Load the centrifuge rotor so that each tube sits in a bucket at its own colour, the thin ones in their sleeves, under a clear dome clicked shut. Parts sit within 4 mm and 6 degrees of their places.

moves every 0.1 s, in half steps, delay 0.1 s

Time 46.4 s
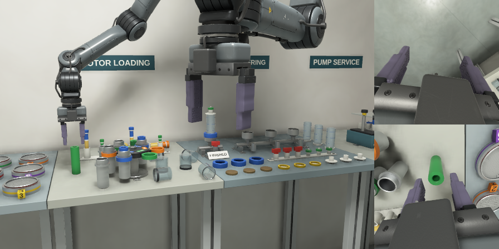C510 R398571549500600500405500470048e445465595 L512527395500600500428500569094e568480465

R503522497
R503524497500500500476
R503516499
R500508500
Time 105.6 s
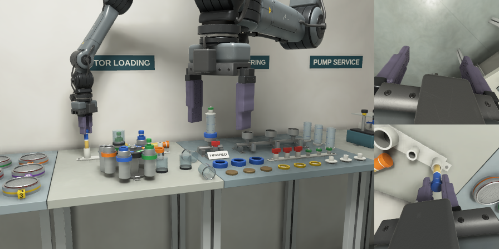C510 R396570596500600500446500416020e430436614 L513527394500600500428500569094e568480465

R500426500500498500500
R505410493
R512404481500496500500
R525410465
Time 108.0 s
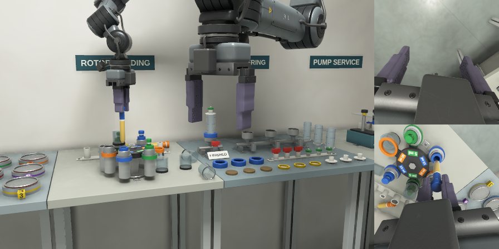C510 R447540525500600500461500408020e426446592 L512527395500600500428500569094e568480465

hold
hold
R500510500502500501500
R500522500504500501500
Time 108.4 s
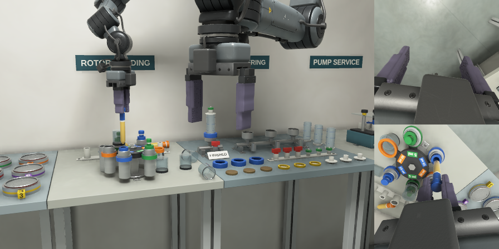C510 R447541525499600501461500408020e427446591 L512527395500600500428500569094e568480465

R502530501
R502536501
R499548502
R500560500
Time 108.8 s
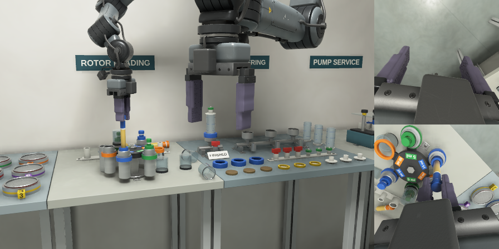C510 R447549525499600502461501408020e429449590 L512527395500600500428500569094e568480465

R500566500
R500564500
R500554500
R500542500499500502514
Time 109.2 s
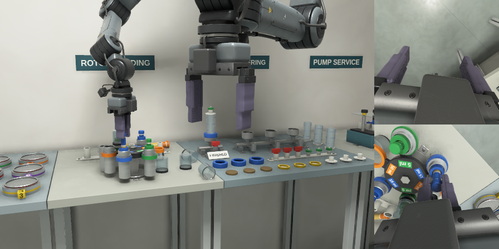C510 R447563525499600502461502408020e432455587 L512527395500600500428500569094e568480465

R500524500
R500510500
hold
hold
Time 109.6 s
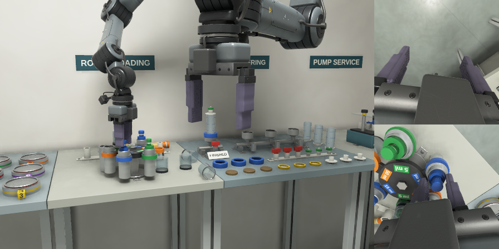C510 R447567525498600502461501408034e433456587 L512527395500600500428500569094e568480465

R500500500
hold
hold
hold
R500478500
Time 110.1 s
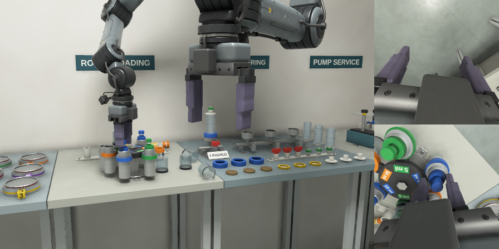C510 R447567525498600502461501408034e433456587 L512527395500600500428500569094e568480465

R503460503500500500529
R516458515
R538468528
R561480546
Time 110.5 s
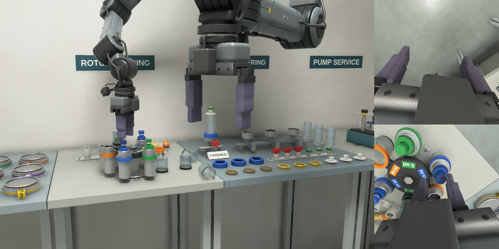C510 R451558529498600501461501408045e432453591 L512527395500600500428500569094e568480465

R576488556499500497500
R578494559e508492540
R571498554e509494532
R556498542e509496525
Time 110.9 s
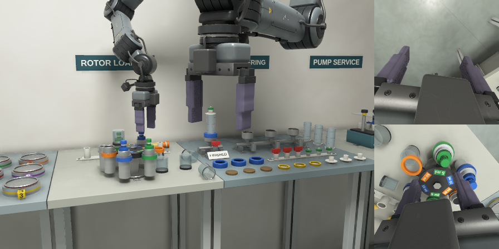C510 R468557541499600501461501408063e434451600 L512527395500600500428500569094e568480465

R544500535
R544504535
R555506541
R566516550
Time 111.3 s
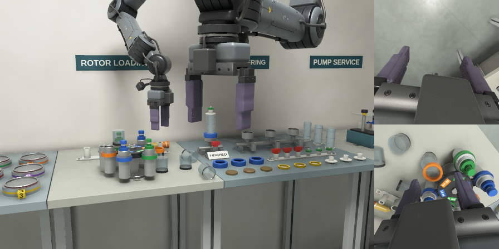C510 R479557549499600501461501408063e436451605 L512527395500600500428500569094e568480465

R575528556
R572546552498500499500
R561562546
R541576532
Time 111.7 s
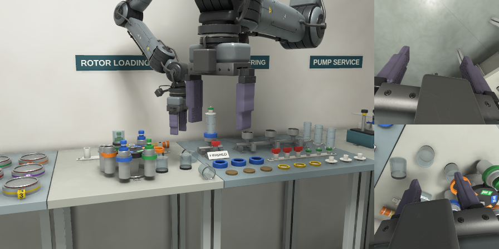C510 R494567561500600501461501408063e442456608 L512527395500600500428500569094e568480465

R525582519
R512568507e521532474
R504546501
R498522499
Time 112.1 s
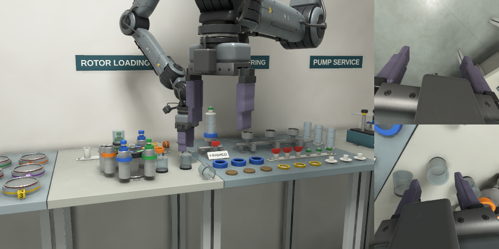C510 R498582563500600500461500408063e448463603 L512527394500600500428500569094e568480465

hold
hold
hold
R499514497
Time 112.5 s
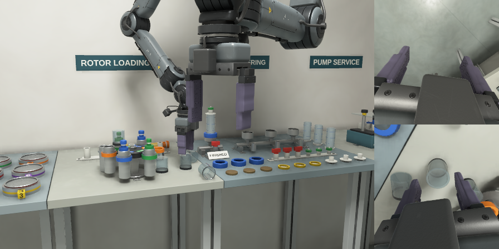C510 R498583563500600500461500408063e448463603 L512527395500600500428500569094e568480465

R497530497
R499534497498498499500
R500528500498498499471
R500520500500500500500
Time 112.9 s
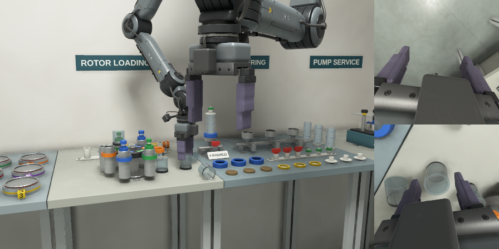C510 R498589563500600499462500407063e451466600 L512527395500600500428500569094e568480465

R500512500
R500504500
hold
hold
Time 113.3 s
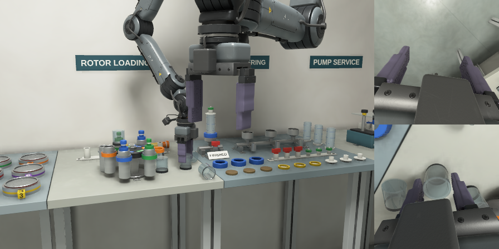C510 R498591563500600500462500408045e451467600 L512527395500600500428500569094e568480465

hold
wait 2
R500478500
R499454502
R496432500
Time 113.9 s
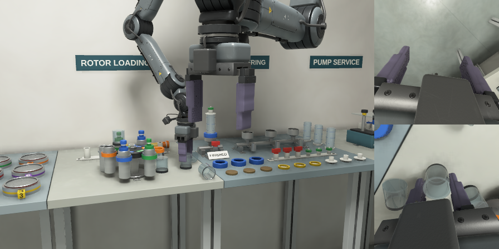C510 R498587563500600500462500408045e449465602 L513527394500600500428500569094e568480465

R493416495
R488406491
R482406486
R470410477
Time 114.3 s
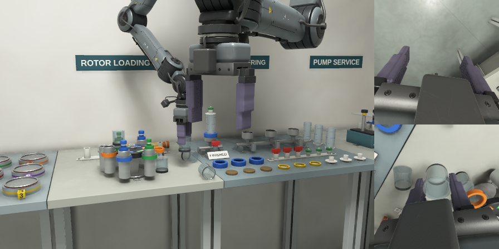C510 R496568562500600500462500408045e442455609 L512527395500600500428500569094e568480465

R461416469e470462510
R448428462e471470497
R437442453
R432460449
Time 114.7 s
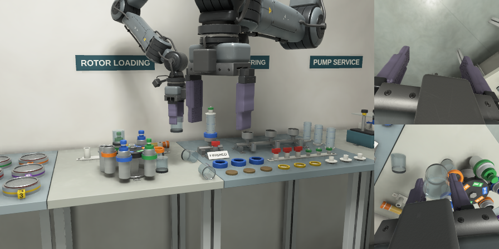C510 R486551554500600499462499408045e436448609 L512527395500600500428500569094e568480465

R433478452
R447490461
R459496468
R460500467
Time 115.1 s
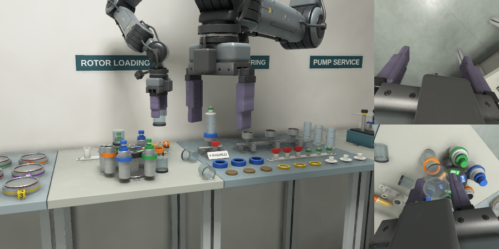C510 R473546545500600500462500408045e433447604 L512527394500600500428500569094e568480465

R451502461
R438502451
R427504445
R425508444
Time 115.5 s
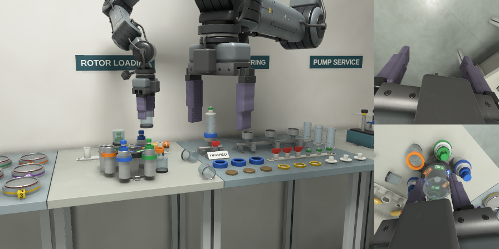C510 R461547535500600500462500408045e430448598 L512527395500600500428500569094e568480465

R432514449
R454520464
R475522481
R490514494
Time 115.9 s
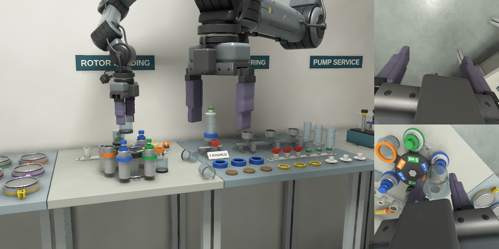C510 R448550526500600500462500408045e429450592 L512527394500600500428500569094e568480465

hold
hold
hold
R500512500
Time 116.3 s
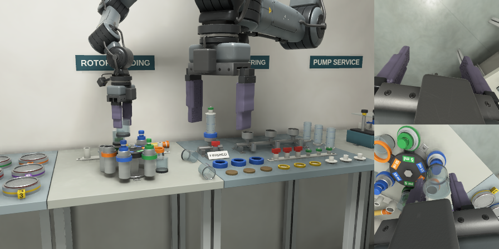C510 R447551525500600500462500408045e429450591 L512527395500600500428500569094e568480465

R500524500
R503528499
R503528499
R500526500
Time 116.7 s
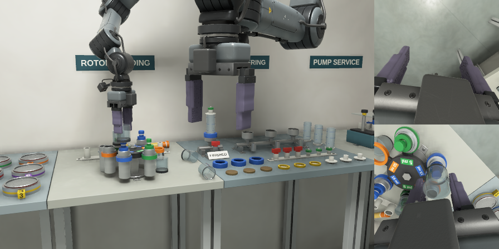C510 R447557525500600500462500408045e431452590 L512527395500600500428500569094e568480465

R500526500
R498528499
R500528500
R500526500
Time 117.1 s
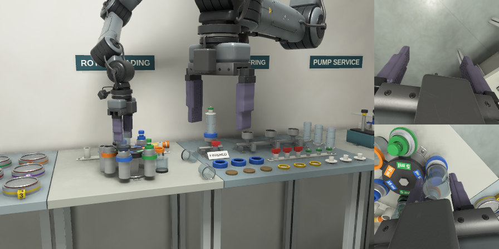C510 R447564525500600500462500408045e433455589 L512527395500600500428500569094e568480465

R500526500
R500522500
R500514500
R500516500
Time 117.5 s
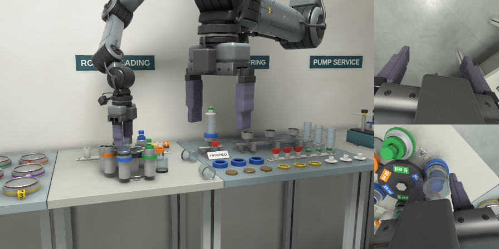C510 R447567525500600500462500408045e434456588 L512527395500600500428500569094e568480465

R500518500
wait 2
R500512500499500502513
R500504500e495498496
R500502500
hold
